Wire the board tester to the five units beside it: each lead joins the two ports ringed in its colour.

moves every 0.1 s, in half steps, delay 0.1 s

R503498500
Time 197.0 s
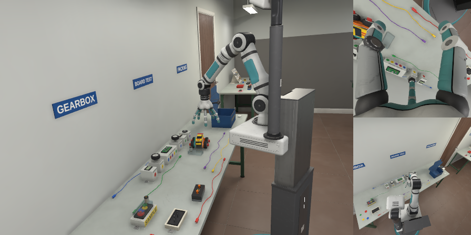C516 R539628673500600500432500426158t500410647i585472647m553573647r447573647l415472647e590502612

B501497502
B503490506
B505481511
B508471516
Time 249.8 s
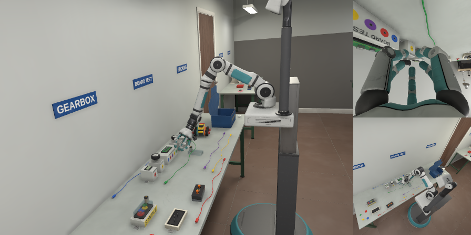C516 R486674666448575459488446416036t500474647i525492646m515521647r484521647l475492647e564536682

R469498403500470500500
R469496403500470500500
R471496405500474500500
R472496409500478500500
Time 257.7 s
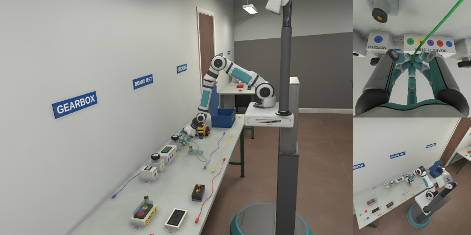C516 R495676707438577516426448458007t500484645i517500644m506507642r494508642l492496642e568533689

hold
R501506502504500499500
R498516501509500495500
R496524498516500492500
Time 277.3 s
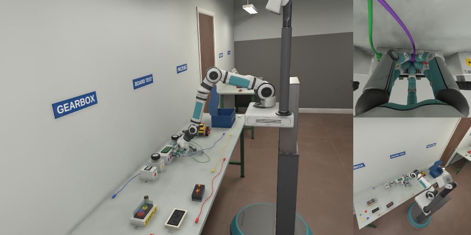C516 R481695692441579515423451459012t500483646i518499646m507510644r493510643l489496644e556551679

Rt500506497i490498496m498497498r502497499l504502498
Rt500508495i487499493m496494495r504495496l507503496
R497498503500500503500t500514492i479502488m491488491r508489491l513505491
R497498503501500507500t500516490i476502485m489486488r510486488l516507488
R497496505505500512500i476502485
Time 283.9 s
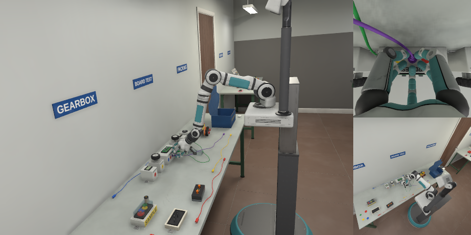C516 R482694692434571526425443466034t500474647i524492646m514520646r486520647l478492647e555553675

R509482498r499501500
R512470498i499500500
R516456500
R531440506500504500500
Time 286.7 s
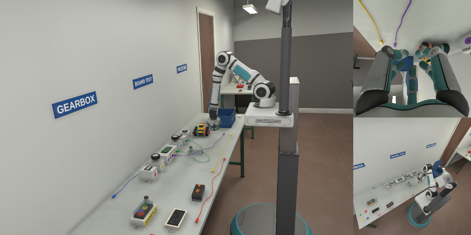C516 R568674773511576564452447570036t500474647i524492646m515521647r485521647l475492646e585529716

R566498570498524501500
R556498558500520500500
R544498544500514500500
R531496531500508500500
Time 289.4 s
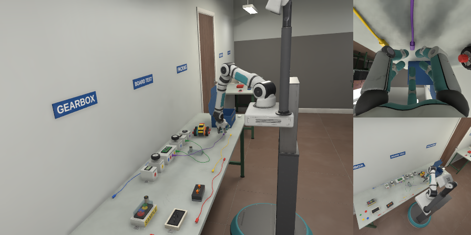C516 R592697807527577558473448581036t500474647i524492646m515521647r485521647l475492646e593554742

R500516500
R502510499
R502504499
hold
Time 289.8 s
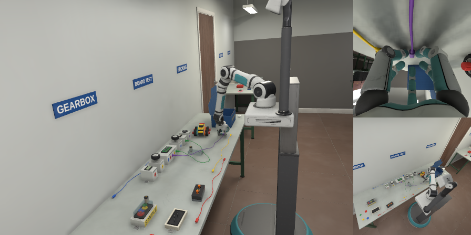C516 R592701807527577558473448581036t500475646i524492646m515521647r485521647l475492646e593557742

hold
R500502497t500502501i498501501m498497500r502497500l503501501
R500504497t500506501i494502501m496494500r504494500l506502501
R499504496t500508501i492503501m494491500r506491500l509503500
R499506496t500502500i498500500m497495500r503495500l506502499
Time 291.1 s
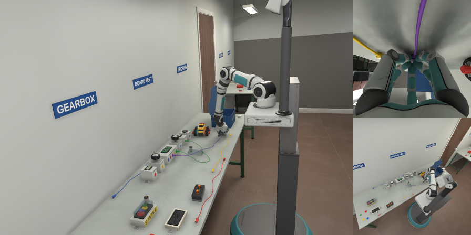C516 R591703806527577558473448581007t500485645i518500645m506507642r494508642l491496642e592558743

R499490498
R497482497i493497497r500501500l499501500
R495466497i494497498l499501500
R492450496
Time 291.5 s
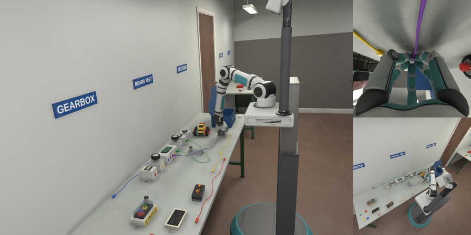C516 R591699806527577558473448581012t500484646i518499646m507510644r493510644l488496644e592555741

R485430494500494500500
R478418492500486500500
R473424489500474500500
R469440487500466500500
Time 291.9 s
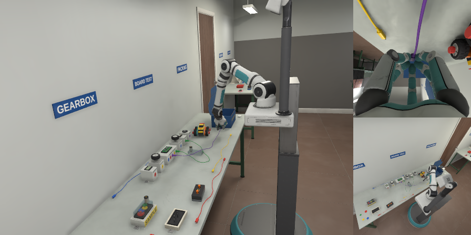C516 R586683805520577561464448577012t500484646i518499646m507510644r493510644l488496644e595540735

R463456487500464500500
R460468486500464500500
R459478485500464500500
R459486485500464500500
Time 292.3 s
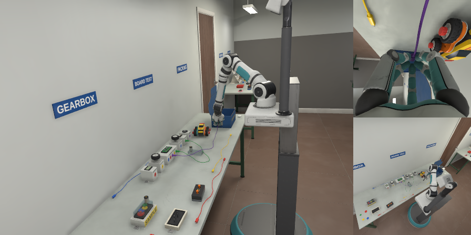C516 R576676802503577564444448564012t500484646i518499646m507510644r493510644l488496644e596533731

R460492486500464500500
R461496488500462500500
R463498487501462502500
R463498487501464502500i493497497m500500499l501500499
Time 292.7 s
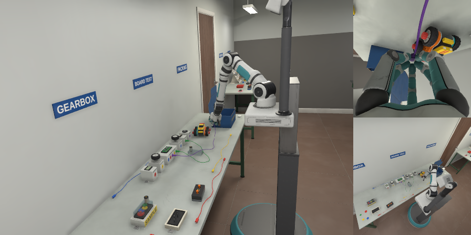C516 R566675799485577563428448546012t500484646i518499646m507510644r493510644l488496644e597532730

R461498488498464501500i494497498l499500500
R461500488498462501500l501500500
R463500487500462500500i494497497
R463500487500462500500t500504498i492497497m499499500r501498499l502501499
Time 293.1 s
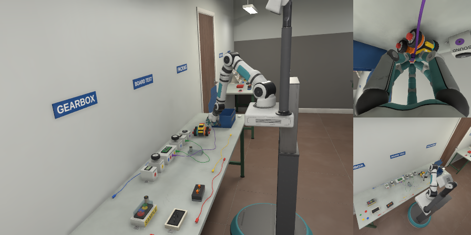C516 R557675796468577555418449524012t500484646i518499646m508510643r493510644l488496644e598532731

R461498488501462502500t500502499i494497498m500500501r499500500l499500500
R461500488501462502500t500503498i494497498r500499500l500501500
R460500486498462501500t500504498i492497497m499499499r501498499l501501499
R459500488498464501500t500502499i494497498m500500499r501500500l499500500
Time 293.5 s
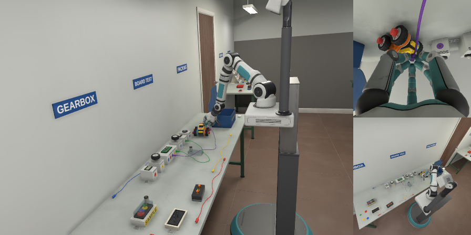C516 R547676793453577544415448500012t500484646i518499646m507510644r493510644l488496643e598533733

R457500486500464500500t500503499l501500500
R453500484500462500500
R450500484500462500500t500503498l500501500
R449500482500464500500l499500500
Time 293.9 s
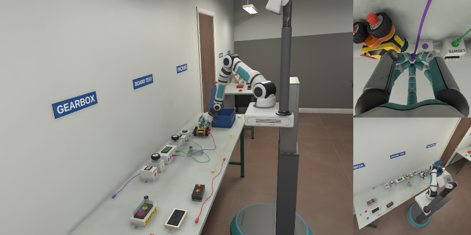C516 R537676790443577530418448476012t500483646i518499646m508510643r493510644l489496644e597536734

R452500483500468500500m500500501
R457500486500474500500
R466498487498482501500
R474496490500488503500
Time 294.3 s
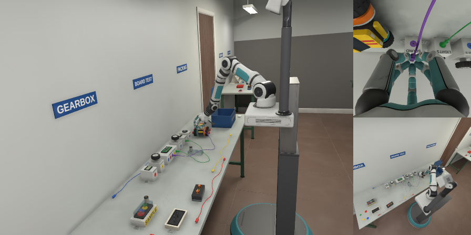C516 R527676786439577517424448461012t500483646i518499646m508511644r493510644l488496644e594539734

R488498495501494502500
hold
hold
R500510500503500497500
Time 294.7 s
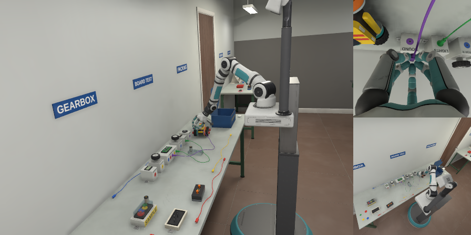C516 R525676786438577516425448458012t500483646i518499646m508511644r493510644l488496644e594540734

R497522500507498496500
R496532498515498493500
R494538499521498488500
R493546498524498485500m499499499l501501500
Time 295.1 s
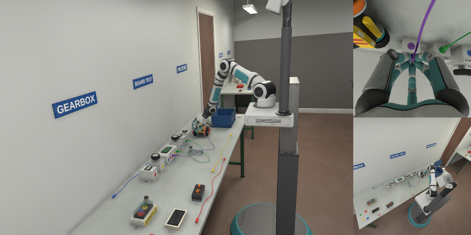C516 R524684786442578523423457452012t500483646i518499646m508511644r493510644l488496644e590545734

R492548499524498488500
R490546500516498492500t500504498i492497497m498498498r501498499l502501499
R487536503509498495500t500503499i494497498m499499500r500499500l501500500
R485520504m500501500l499500500
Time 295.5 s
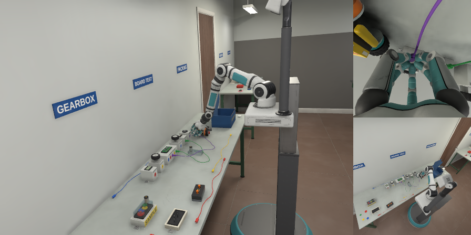C516 R521694787447579532422469446012t500483646i518499646m507510644r493510644l489496644e584553734

R484506506l499500500
R488500505
R493498504
R497498500
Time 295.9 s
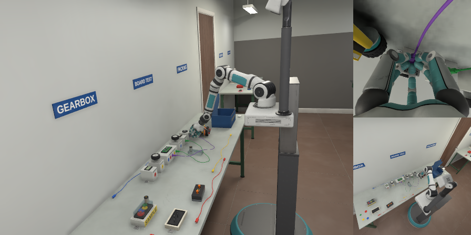C516 R518695788447578532421469446012t500483646i518499646m508511644r493510644l488496644e582555734

Rm499499499r500500499l501501499
Rt500504498i493497497m499498499r501499499l502501499
Rt500505497i491498496m498497498r502498498l504501498
R500498500t500507496i489499495m497495497r503497497l505502497
R498498501501500502500t500511494i484500491m493491494r506492494l510504494
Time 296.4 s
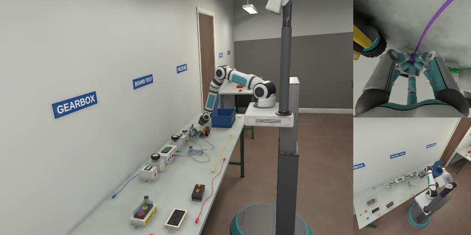C516 R518695788447578532422469446010t500484646i517500645m507510643r494509643l489496643e582555734

R497498503502498506500t500511494i483500491m493491494r506492494l510504494
R497498503505496512500t500508496i486499494m496495497r504495497l505503497
R497500503506496516500t500506497i488498495m497497498r503497498l502503498
R496500501507496518500t500508496i486498493m496495496r504495496l505504497
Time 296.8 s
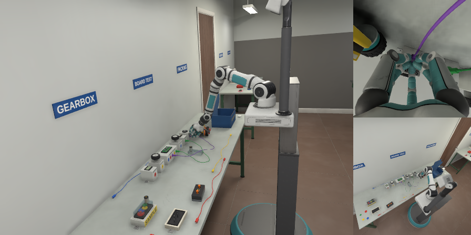C516 R518695789442575533424466444006t500485645i517501645m506507642r494507642l493495641e583557735

R494498502507496518500t500510494i483499491m494493494r506493494l508505495
R496498501506496516500t500512493i481500489m493491492r508491492l510506493
R494496502506496513500t500514492i479501487m492489491r509489491l512506491
R494496502505496509500t500515491i477501486m491488490r510487489l513507490
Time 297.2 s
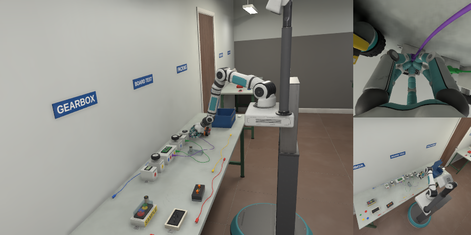C516 R517695789433566534430460441005t500485645i516501644m505506641r494507642l494496641e584560737

Ri477501486
R496498501
Rm491488490
hold
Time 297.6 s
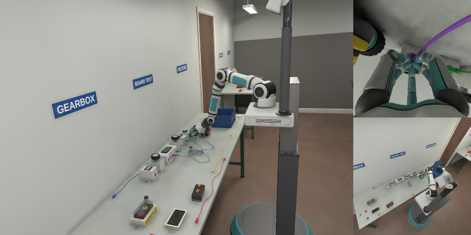C516 R517695789431564534432459439005t500486645i515502644m505506641r494506641l495496640e584561738

hold
R498496501t500508496i488500494m495494495r505493495l506504496
Rt500501500i499500500m500499500r500499500l501500500
Rt500499500i500499500m500501500r500501500l499500500
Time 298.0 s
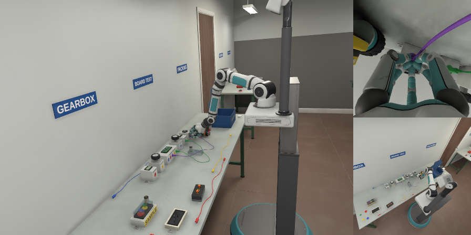C516 R517695789431564534432459439006t500485645i516502645m505506641r493507642l494495641e585561738

R499498498500502500500i500499499m501501499
R508502494499510498500t500500499m501501499r501500499l500500499
R515502493496518495500t500500499i500499499m501501500r500500499l499500499
R518504490493522495500t500496499i502498499m502503500r499502499l497499499
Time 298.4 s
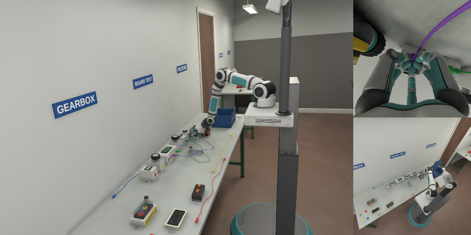C516 R518696788435565538427459445010t500483645i519501644m506508641r492509643l493495641e583560736

R516504492495522494500m502503501l497499500
R512502495496514495500i502498501m503504502r498504501l494499502
Rt500498501i502496502m504506503r496506503l491499504
Rt500498502i502495503m504507504r496507504l490499505
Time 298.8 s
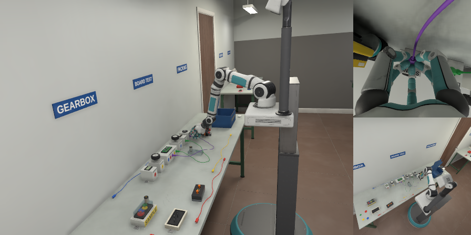C516 R520697787441569542421460454019t500479645i521498645m509512643r490513643l487493642e582558734

Rt500498502i502495502m504506504r497506503l492499504
Ri500497501m502503503r499503502l496500503
Rt500503500i496500500m499498501r502498501l502502501
Rt500507500i492502500m496494500r504494501l507503500
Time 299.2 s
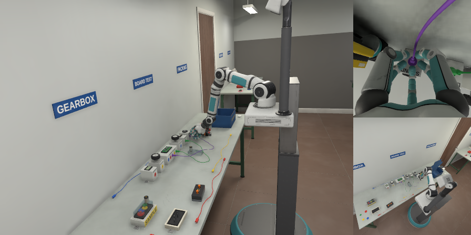C516 R521697788441569542421460454027t500478646i521494647m513517647r488517646l480493647e582558734

Rt500510500i495501500m497496500l505502500
Rt500505500i495501500m497496500l505502500
Rt500504500i495501500m497496500r503496500l504501500
Rt500503497i492502496m496495496r504494496l507502496
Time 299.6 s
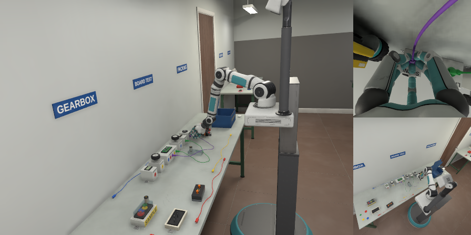C516 R521697787441569542421460454013t500485647i516495648m509512647r491512647l486496647e582558734

Rt500510495i485504491m492489492r509488492l513504492
Rt500512493i482505489m491487490r510487490l515505490
Rt500509495i486504492m493491494r507490493l510504494
Rt500510495i484504491m492490493r508489492l511504493
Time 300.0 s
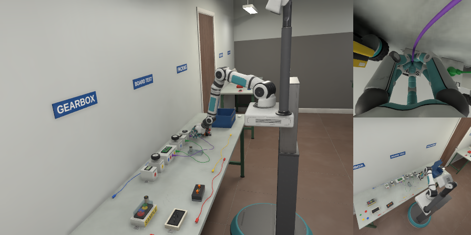C516 R521696787441568542421460454007t500487646i514497646m507509644r494509645l491497644e582558734

Rt500511494i483504490m491489492r509488491l512504492
R500500500t500512493i481505489m491487491r510486490l514505491
R496500501
R491498502
R488496505r509487490
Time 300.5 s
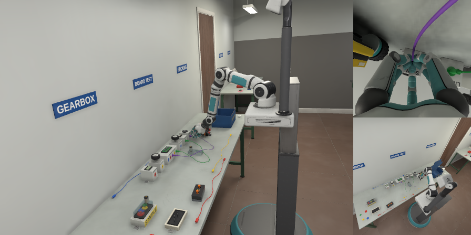C516 R520696787441569542421460454005t500487646i513498646m507507644r495507645l493496644e582558734

R484494506
hold
hold
hold
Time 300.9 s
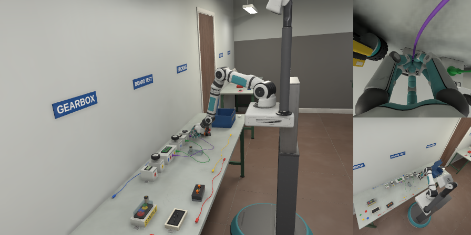C516 R519696787442569542420460455003t500488645i514498647m507506644r495506644l494495643e581558734

R495496507
R499496506
R495496507
R488494507
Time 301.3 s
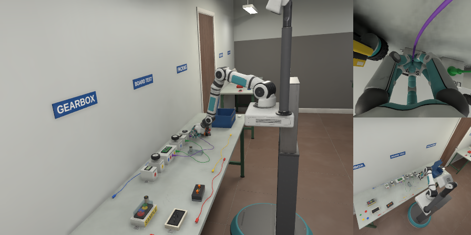C516 R520696788441569542420460454003t500488645i514498647m507507644r495506644l494495643e581558734

R481490508t500508496i485502491m493493494r506493494l507506495
R476490509t500504498i491501495m496498498r502497498l501504499
R481492508
hold
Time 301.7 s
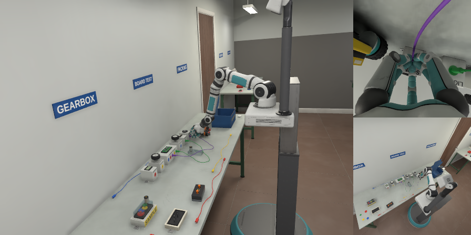C516 R518696788442570542420461455005t500487646i515497647m507507644r495507645l493495644e581558733

hold
R486494509
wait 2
R495494504t500504498i492501496m498499498r502498498l500503499
R501494502t500497499i499499498m502505500r497504500l493501501
R503494500t500490500i507496499m507512501r492511501l485498502
